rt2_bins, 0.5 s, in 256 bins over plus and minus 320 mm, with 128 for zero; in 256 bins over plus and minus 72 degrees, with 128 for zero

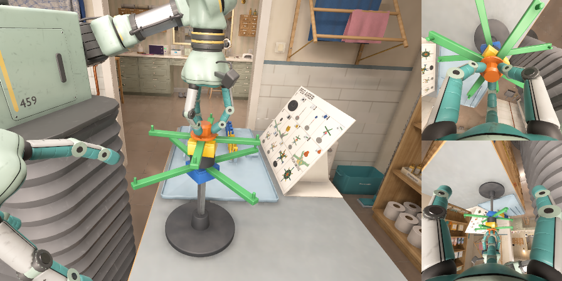R 350 -234 268, 18 55 -81, -70 65 29, 142, tips 0 -82 147, 71 41 146, -71 41 146. L 439 45 287, 0 1 -100, -35 -94 -1, 25, tips 0 20 146, 18 -9 146, -19 -10 146. Base. Camera 553 -399 471, -19 88 -43, 97 24 5

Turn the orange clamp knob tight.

0 128 128 128 128 128 128 0 128 128 128 128 128 128 128 128 128 128 128 128 127 128 114 236 128 128 128 128 128 128 128 128 128 128 128 128
